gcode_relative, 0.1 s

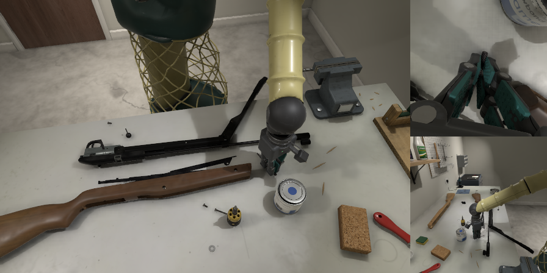R 792 -506 19, 0 0 -100, -38 -93 0, 7. Camera 907 -932 739, -37 45 -81, 80 60 -4

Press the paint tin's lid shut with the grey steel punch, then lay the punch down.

G91 G1 X0.0 Y0.0 Z0.0 A0.0 B0.0 C0.0 S0.0
